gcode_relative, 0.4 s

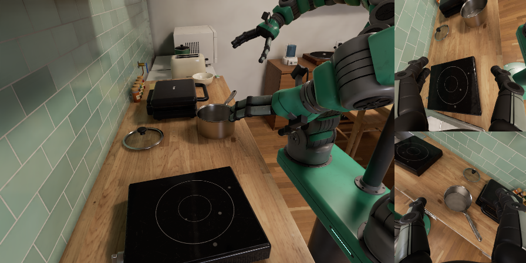R 252 -429 1250, 78 22 -59, 46 -85 28, 126, tips 0 -75 146, 12 74 147, -12 74 147. L 393 48 1202, 30 -69 -65, -89 5 -46, 118, tips 0 68 146, 12 -67 147, -12 -67 147. Camera 597 489 1470, -11 -85 -52, -99 16 -5

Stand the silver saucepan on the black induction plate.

T2 G91 G1 X-9.9 Y-88.5 Z-26.0 A7.0 B-4.3 C-7.9 S88.6
T2 M100 (thumb) 0.0 -8.8 0.2
T2 M100 (index) 0.0 14.6 0.1
T2 M100 (middle) 0.0 14.6 0.1
